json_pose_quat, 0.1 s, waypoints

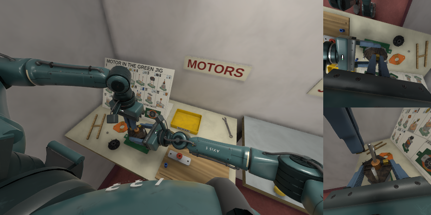R 356 263 87, 1 95 -31, 100 -1 -1, 71. L 334 267 160, -1 0 -100, 1 100 0, 9. Base. Head 24 44. Camera 104 33 554, 66 29 -69, 41 -91 0
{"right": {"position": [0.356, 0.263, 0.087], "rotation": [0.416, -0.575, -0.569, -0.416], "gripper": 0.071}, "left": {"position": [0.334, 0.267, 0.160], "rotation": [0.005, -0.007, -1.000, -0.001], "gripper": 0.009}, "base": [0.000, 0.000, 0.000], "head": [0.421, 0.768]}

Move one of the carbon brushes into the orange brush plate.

{"right": {"position": [0.356, 0.264, 0.087], "rotation": [0.415, -0.576, -0.568, -0.417], "gripper": 0.062}, "left": {"position": [0.340, 0.283, 0.181], "rotation": [0.006, -0.003, -1.000, -0.002], "gripper": 0.000}, "head": [0.414, 0.753]}
